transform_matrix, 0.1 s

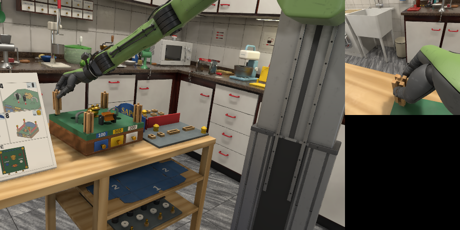R 250 -781 959, 60 -10 -80, -11 -99 4, 5, tips 18 34 124, 15 63 125, 7 45 63, -10 43 56. Base. Camera 828 141 1225, -80 -54 -28, -58 80 12
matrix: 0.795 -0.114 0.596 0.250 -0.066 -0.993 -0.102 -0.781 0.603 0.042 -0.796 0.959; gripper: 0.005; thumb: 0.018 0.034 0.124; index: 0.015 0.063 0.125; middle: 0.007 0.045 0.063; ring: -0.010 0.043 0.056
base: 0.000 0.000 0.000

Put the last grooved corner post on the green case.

matrix: 0.795 -0.115 0.596 0.250 -0.066 -0.993 -0.102 -0.781 0.604 0.042 -0.796 0.959; gripper: 0.000; thumb: 0.021 0.060 0.113; index: 0.021 0.035 0.112
